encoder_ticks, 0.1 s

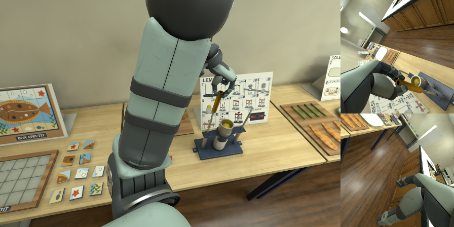R joints 167 21 31 129 52 -10 19, 444 -221 1182, 0 0 -100, 91 -42 0, 81, tips 13 -8 103, 20 86 105, 5 88 106, -9 34 55. L joints 160 1 -61 109 -69 -30 -36, 412 366 1229, 0 0 -100, -87 50 0, 11, tips 13 -27 104, 21 -49 105, 6 -51 105, -8 -37 47. Torso joints 819. Base. Head 65 46. Camera 87 74 1552, 29 63 -72, 91 -42 0
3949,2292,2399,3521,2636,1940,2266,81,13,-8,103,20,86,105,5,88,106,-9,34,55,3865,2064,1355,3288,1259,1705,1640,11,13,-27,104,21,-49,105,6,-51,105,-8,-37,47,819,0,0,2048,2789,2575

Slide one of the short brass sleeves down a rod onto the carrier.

3950,2292,2399,3521,2636,1940,2266,81,13,-8,103,20,88,106,5,88,105,-9,33,55,3868,2063,1342,3314,1260,1725,1605,0,13,-36,102,20,-46,104,5,-46,103,-8,-37,47,819,0,0,2048,2789,2575
